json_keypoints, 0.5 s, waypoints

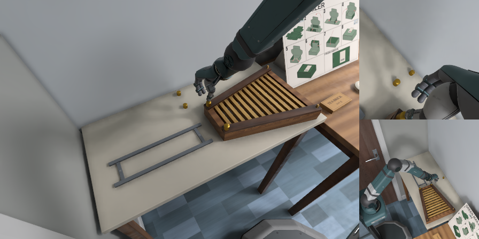R 648 61 89, -1 0 -100, 100 8 -1, 24, tips 16 28 125, 24 66 126, 6 67 125. Base. Camera 222 357 594, 58 -25 -78, -49 -87 -9
{"arm": {"points": [649.0, 61.2, 209.3, 625.9, 59.3, 89.6, 669.3, 62.7, 89.1], "thumb": [16.0, 28.0, 124.8], "index": [23.8, 66.5, 125.7], "middle": [6.4, 66.7, 125.2]}, "base": [0.0, 0.0, 0.000]}

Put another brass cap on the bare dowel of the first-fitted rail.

{"arm": {"points": [682.9, 91.6, 223.3, 660.9, 88.5, 103.2, 705.5, 94.3, 103.3], "thumb": [16.0, 27.0, 124.8], "index": [23.8, 66.6, 125.7], "middle": [6.3, 67.0, 125.6]}, "base": [-0.1, 0.0, 0.000]}
